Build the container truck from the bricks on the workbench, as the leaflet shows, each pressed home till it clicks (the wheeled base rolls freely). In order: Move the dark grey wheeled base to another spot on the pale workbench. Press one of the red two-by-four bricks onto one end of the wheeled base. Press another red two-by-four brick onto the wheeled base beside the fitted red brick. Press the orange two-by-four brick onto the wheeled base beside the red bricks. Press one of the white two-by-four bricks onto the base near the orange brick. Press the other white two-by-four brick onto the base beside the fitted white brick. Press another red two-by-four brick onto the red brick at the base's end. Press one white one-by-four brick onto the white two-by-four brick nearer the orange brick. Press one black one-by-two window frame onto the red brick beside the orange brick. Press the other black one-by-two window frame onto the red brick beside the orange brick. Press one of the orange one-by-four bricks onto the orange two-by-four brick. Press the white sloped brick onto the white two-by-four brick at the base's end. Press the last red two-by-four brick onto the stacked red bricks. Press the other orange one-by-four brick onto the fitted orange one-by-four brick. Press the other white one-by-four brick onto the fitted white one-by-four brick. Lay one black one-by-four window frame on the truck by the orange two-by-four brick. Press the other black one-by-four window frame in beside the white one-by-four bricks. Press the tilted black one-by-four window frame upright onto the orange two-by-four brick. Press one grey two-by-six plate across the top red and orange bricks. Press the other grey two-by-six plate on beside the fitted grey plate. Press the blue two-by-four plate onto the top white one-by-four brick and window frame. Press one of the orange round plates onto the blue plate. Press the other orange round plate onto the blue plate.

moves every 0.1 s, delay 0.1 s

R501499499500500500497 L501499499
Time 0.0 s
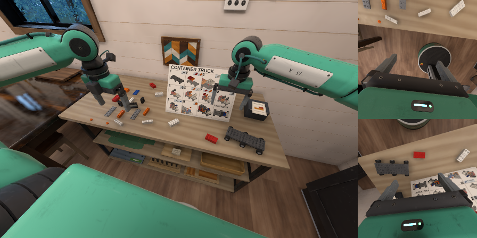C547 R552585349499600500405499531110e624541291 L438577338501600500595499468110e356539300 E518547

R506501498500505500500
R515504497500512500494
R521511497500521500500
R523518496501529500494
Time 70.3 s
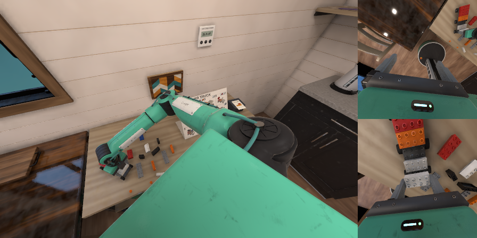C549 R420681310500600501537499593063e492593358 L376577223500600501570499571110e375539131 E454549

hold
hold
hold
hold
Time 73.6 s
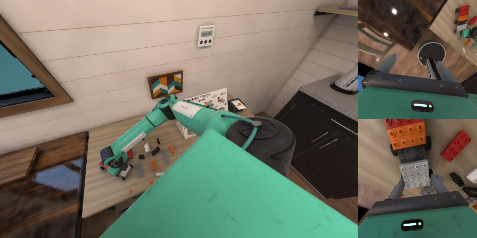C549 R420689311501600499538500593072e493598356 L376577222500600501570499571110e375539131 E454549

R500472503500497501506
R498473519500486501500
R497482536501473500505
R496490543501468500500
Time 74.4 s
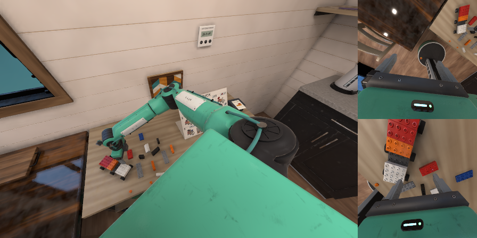C549 R417679332500600500483500599083e497588362 L376577222500600501570499571110e375539131 E454549

R500522515500487500500
R500515505500494500500
hold
hold
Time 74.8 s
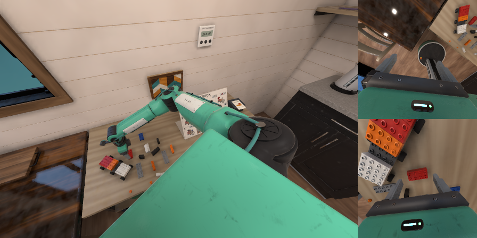C549 R416687340500600499461501592083e496591361 L376577222500600501570499571110e375539131 E454549

hold
R503511501
R503522501
R503524500
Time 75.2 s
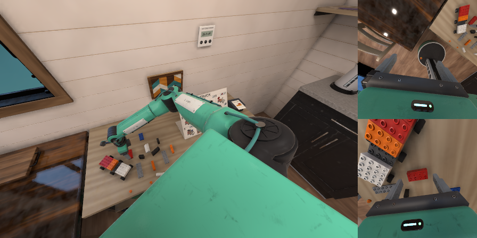C549 R416689341500600500461500592083e496592361 L376577222500600501570499571110e375539131 E454549

R501517500
R501509499
hold
hold
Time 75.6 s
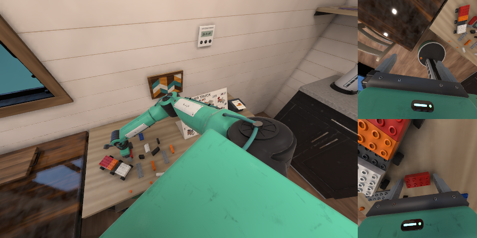C549 R416697340500600500461501592083e495596358 L376577222500600501570499571110e375539131 E454549

R502499501501500500466
hold
hold
R501499499
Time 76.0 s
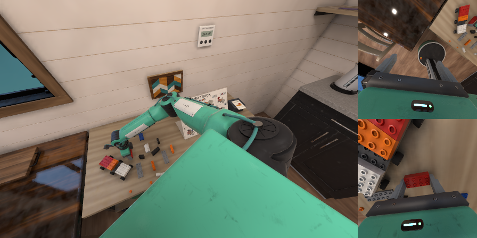C549 R416697341500600500461500592063e495596358 L376577222500600501570499571110e375539131 E454549

hold
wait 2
R500483500499501501500e499489505
R496466498500504501500
R486455494500514500500
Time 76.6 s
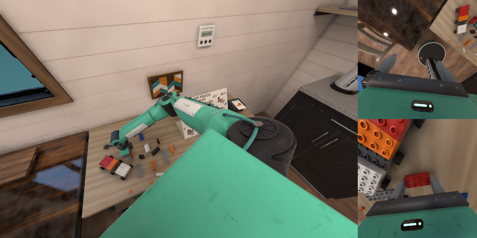C549 R416695340500600500462500593063e495594359 L376577222500600501570499571110e375539131 E454549

R475456487500524500500
R464468483500529500500
R456483480501531500500
R453495478501531500500
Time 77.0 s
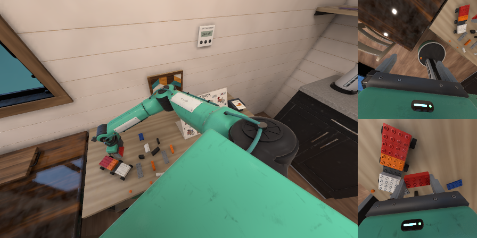C549 R405678336500600500492500600063e488587358 L376577222500600501570499571110e374539131 E454549

R454502479501528500500
R465508483501521501500
R477510488501513501500
R490507495500506501500
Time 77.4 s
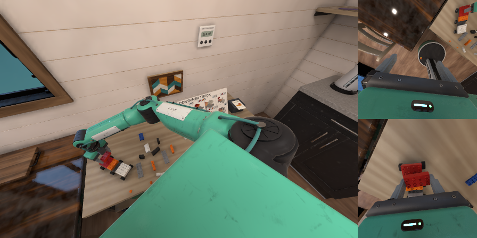C549 R387679327502600501532499595063e472591342 L376577222500600501570499571110e375539131 E454549

R498503498500502501500
hold
R502499500
hold
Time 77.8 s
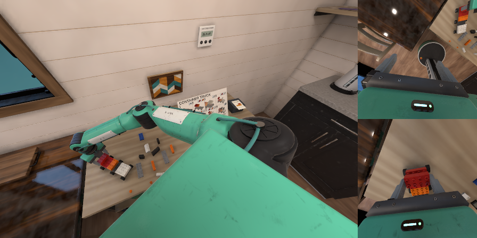C549 R383681326501600501538499593063e469593338 L376577223500600501570499571110e375539131 E454549

R501503500
R500507500499500500500
R500507500
R501505500
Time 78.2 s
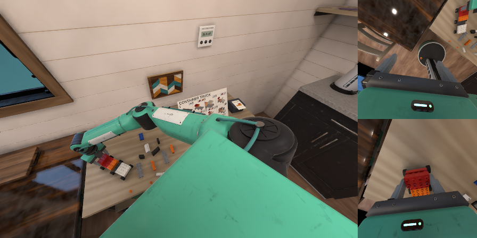C549 R383683326501600500538499593063e469594336 L376577222500600501570499571110e375539131 E454549

R502508500
R502511500
R503515499
R503519499
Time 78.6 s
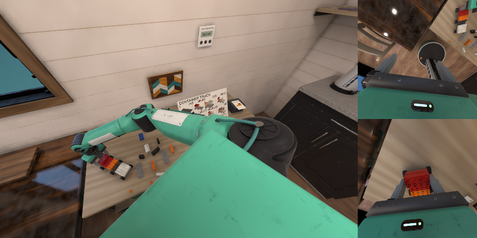C549 R382684326501600500538500593063e468595335 L376577223500600501570499571110e374539132 E454549

hold
hold
R503509499
hold
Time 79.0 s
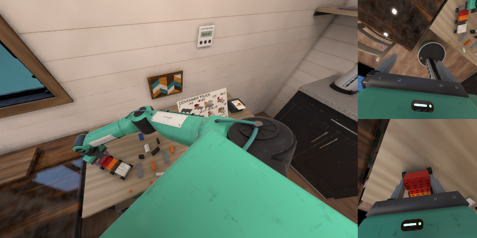C549 R382687326500600500538500593064e467596334 L376577223500600501570499571110e374539132 E454549

hold
R503504499
R503500499500500500510
R503499499
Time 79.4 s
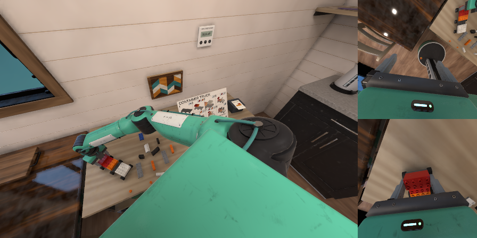C549 R382687326500600500538500593063e467596334 L376577223500600501570499571110e374539132 E454549

hold
hold
R502495500
R501481500
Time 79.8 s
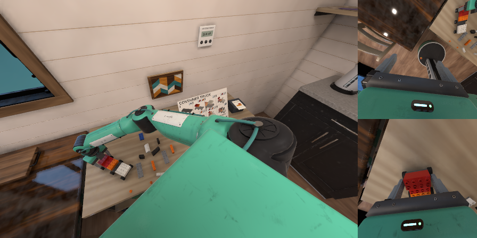C549 R383687325501600500538500593073e469596335 L376577222500600501570499571110e375539131 E454549

R505468500500502500500
R527471496500508500503
R551483490500515500505
R564494488499519501500
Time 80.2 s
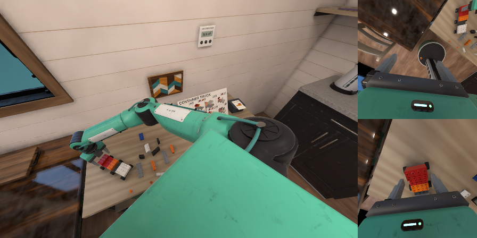C549 R388677325501600500543499590074e474590344 L376577223501600501570499571110e375539131 E454549

R569500487499522501500
R569504486499524500500
R567506485500524499505e541504523
R566507486500525499500e541506519
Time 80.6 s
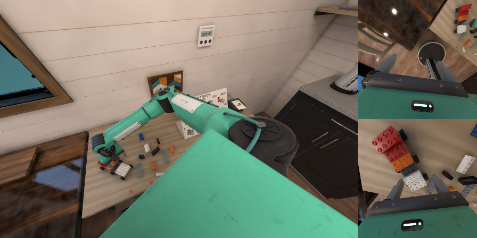C549 R415676319499600500569500572078e493590360 L376577222500600501570499571110e374539131 E454549

R567508486500526500500e545510517
R567509487499525500500e546512513
R567509487499524500500e546512510
R566511487500523500500
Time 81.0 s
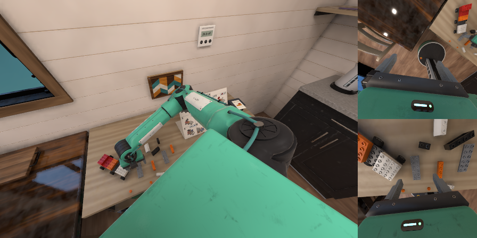C549 R443679313500600500591500542083e512593367 L376577222501600501570499571110e375539131 E454549

R562513487500520500500
R550515489500515500500
R537516493500510499500
R520511496500505499500e512505499
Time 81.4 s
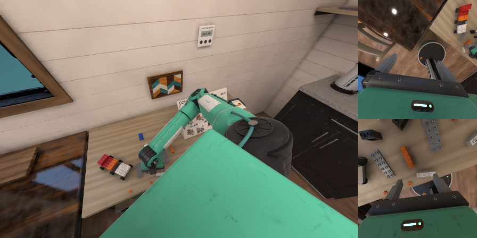C549 R470685308499600501599500512083e534601368 L376577222500600501570499571110e374539131 E454549

R507504499e502499501
hold
hold
R502511501500501500500
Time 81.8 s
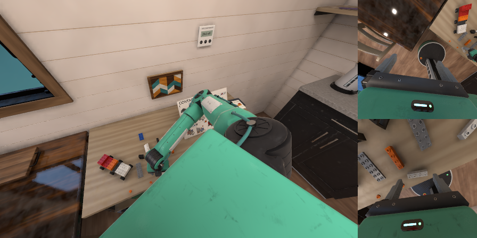C549 R474687307500600500600500509083e535601368 L376577223500600501570499571110e374539131 E454549

R502521501
R502522501
R501517501
R502510500
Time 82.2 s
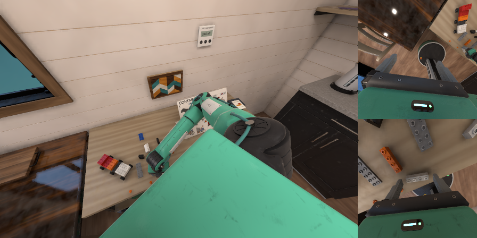C549 R474694308500600500600500508083e535604367 L376577222500600501570499571110e374539131 E454549

hold
hold
R501499500500500501466
hold
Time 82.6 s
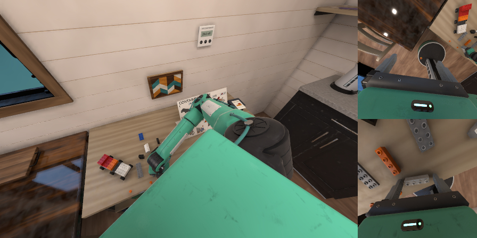C549 R474697308500600500600500508083e535605366 L376577222500600501570499571110e374539131 E454549

hold
hold
hold
hold
R497485500500499500500e495491504
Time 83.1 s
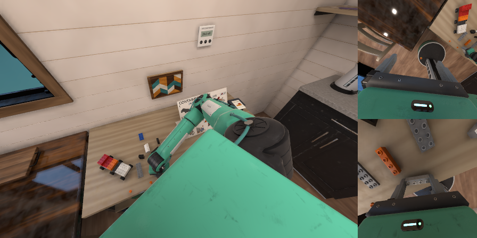C549 R474697308500600500600500508063e536605366 L376577222500600501570499571110e374539131 E454549

R491471501500496500500e490484508
R476467503500488500500e477481507
R462469504500480499500
R450474504500474499500
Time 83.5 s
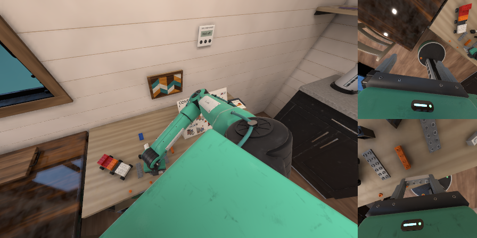C549 R466686309500600500598500521063e531600369 L376577222500600501570499571110e374539131 E454549

R447482505500472500500
R446488505500471501500
R447492505501471501500e455485490
R446494505501471501500e455486487
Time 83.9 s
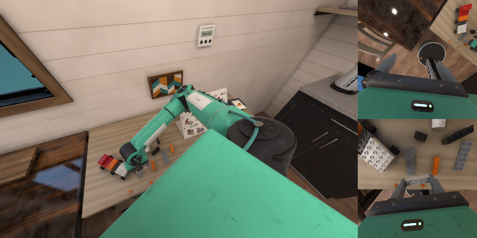C549 R444679311500600500581500559063e512592367 L376577222500600501570499571110e375539131 E454549

R445495505500471501500
R447498505500473501500
R450500505500477501500
R462506504500484501500
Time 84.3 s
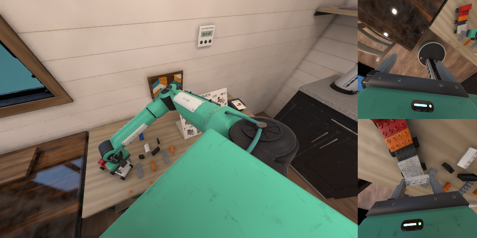C549 R420678313499600500550500587063e494588361 L376577222500600501570499571110e375539131 E454549

R476509503500490501500
R490506501
R498501500
hold
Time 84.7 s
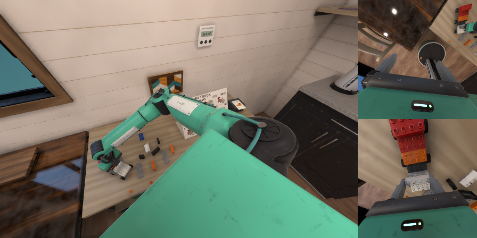C549 R410681314498600500539501592063e486589355 L376577222500600501570499571110e375539131 E454549

hold
R502500501500499500500
R503501502
R502503502
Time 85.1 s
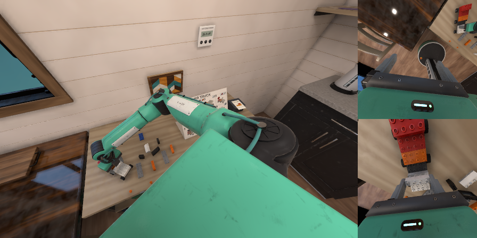C549 R410681314498600500538501593063e486590355 L376577222500600501570499571110e375539131 E454549

R502504501
R501504500
R501504500
R502507500
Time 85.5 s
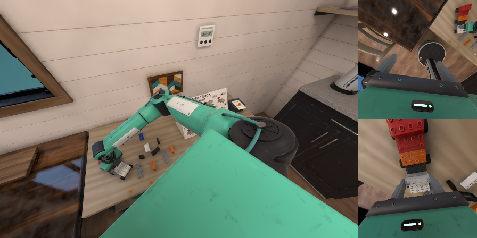C549 R410683314498600500538501593063e486591355 L376577222500600501570499571110e375539131 E454549

R502509500
R502512500
R502512500
R503513499
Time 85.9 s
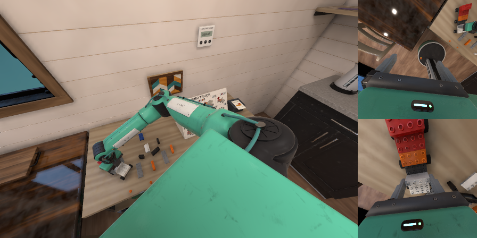C549 R409685315498600500538501593063e485592355 L376577223500600501570499571110e374539132 E454549

hold
hold
hold
hold
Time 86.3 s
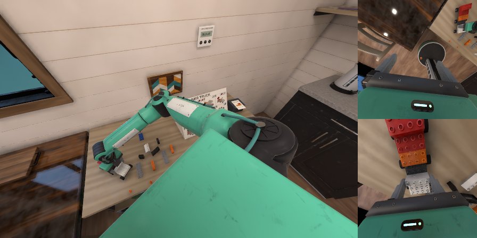C549 R409685315498600500538501593063e485592355 L376577223500600501570499571110e374539132 E454549

R504506499
R504500499499500499510
R503499499
hold
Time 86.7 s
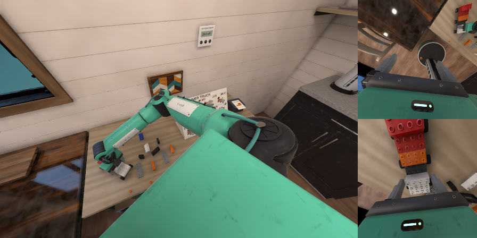C549 R410685315499600499538501593073e486592354 L376577223501600501570499571110e375539131 E454549

hold
R502496500
R501484500
R503472502500503500491
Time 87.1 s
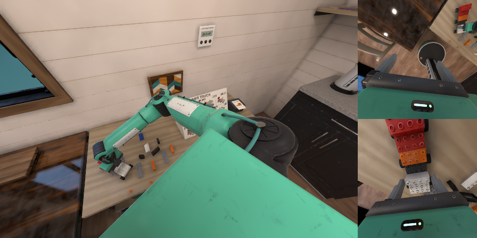C549 R411683314499600499538501593073e486592355 L376577222500600501570499571110e375539131 E454549

R515474511500515500500
R528483519500528500486e525490520
R532491523500533500500e530494520
R531495523500533499496e529498516
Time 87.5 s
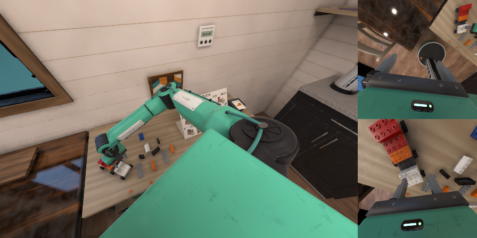C549 R418674320499600500562501578056e493586361 L376577223500600501570499571110e375539131 E454549

R531499522499532499500e530501514
R530501521500532499500
R529507520500531499500
R528513519500529500500
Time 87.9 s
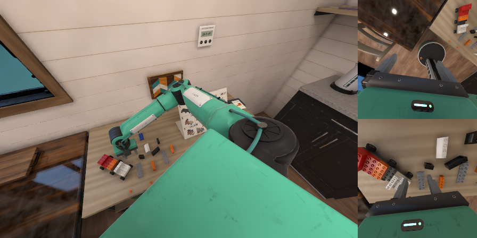C549 R430674329500600500592500540052e507586368 L376577222500600501570499571110e375539131 E454549

R522520514500522500500
R513522509501514500500
R505514503
R502504500500501500500
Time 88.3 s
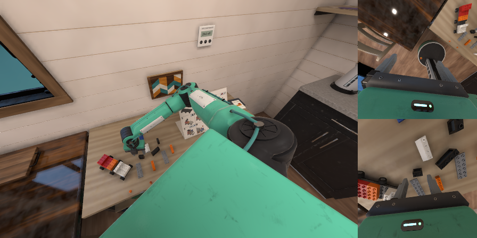C549 R438682335500600500599500512052e515591369 L376577222500600501570499571110e374539131 E454549

R501500499
hold
R501501500
R502510501
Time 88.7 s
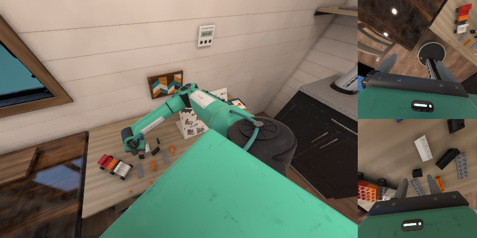C549 R438683335500600500599500512052e516591369 L376577222500600501570499571110e375539131 E454549

R502520501500501500500
R502522500
R502518500
R502509500
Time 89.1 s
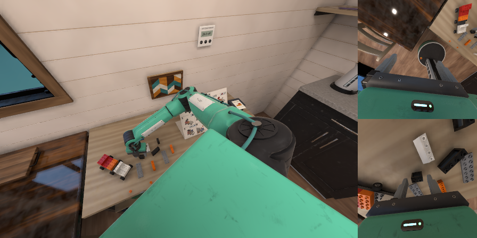C549 R438691335501600500599499511052e515595367 L376577222500600501570499571110e375539131 E454549

hold
R501499500
R501499500500500501466
Re497497501
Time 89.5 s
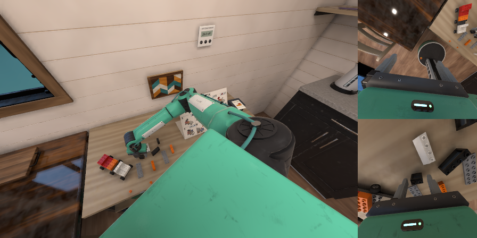C549 R438692335500600500599500511052e515596367 L376577222500600501570499571110e375539131 E454549

R501500500500500500500
hold
hold
hold
R499482500
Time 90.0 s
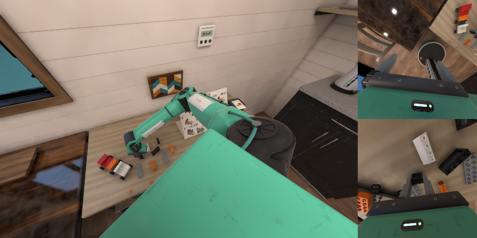C549 R438692335500600500599500511031e514595367 L376577222500600501570499571110e375539131 E454549

R495465498500502500500
R483454494500506500500
R471454489500511500500
R458463484501515500500
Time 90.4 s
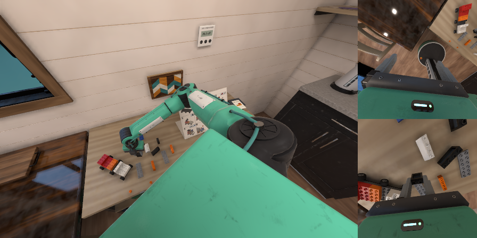C549 R433677333500600500600500505031e510589368 L376577222500600501570499571110e374539131 E454549

R449474481501516500500e453494482
R444485479500516500500e449499475
R443491479500517501500e448503469
R445497478501516501500
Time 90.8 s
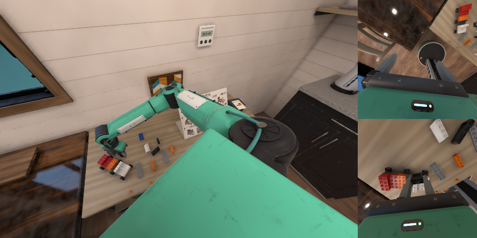C549 R413668326501600500599499484031e495588362 L376577222500600501570499571110e375539131 E454549

R447500480501514501500
R460507485500510501500
R474510490500506501500
R489508496
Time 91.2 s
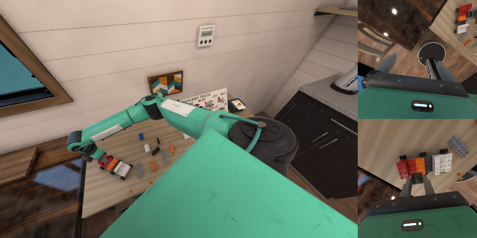C549 R391669318501600500593499464031e476590347 L376577222500600501570499571110e375539131 E454549

hold
R502500501
hold
hold
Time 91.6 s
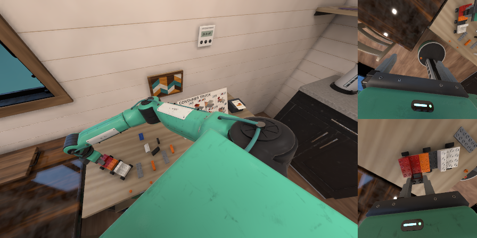C549 R388671317501600501593500462031e473591343 L376577223500600501570499571110e375539131 E454549

R501504499
R502509500499500500500
R502512500
R501511500
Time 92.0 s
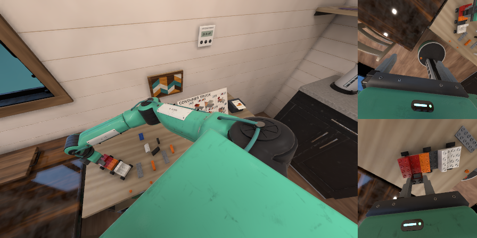C549 R388673317501600500593499462031e474593343 L376577222500600501570499571110e375539131 E454549

R500509500500499501500
R500506501
R500505501
R501505500
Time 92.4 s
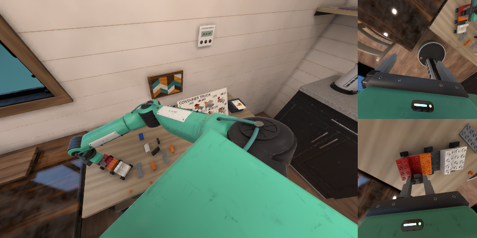C549 R387678317500600499593500463031e473595341 L376577222500600501570499571110e375539131 E454549

R502508500
R502510500
R502509500
hold
